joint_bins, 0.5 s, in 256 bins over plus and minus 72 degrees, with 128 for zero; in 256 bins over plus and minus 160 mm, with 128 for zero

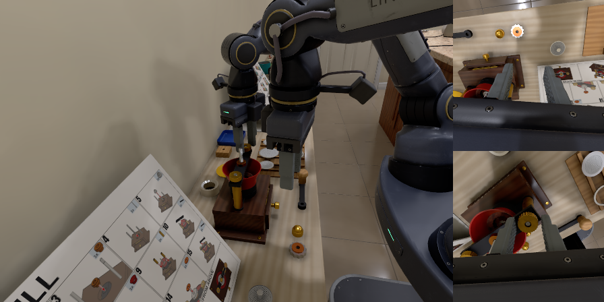R joints -31 43 -6 73 -14 74 61, 516 -21 976, 0 0 -100, -50 -87 0, 35. L joints -1 12 20 100 -23 78 -163, 400 169 1032, 0 0 -100, 20 98 0, 42. Torso joints 460. Base. Camera 394 531 1285, 26 -83 -50, -96 -25 -9

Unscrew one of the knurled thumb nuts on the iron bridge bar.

116 130 107 128 142 127 225 80 128 128 128 128 128 128 128 97 128 128 128 128
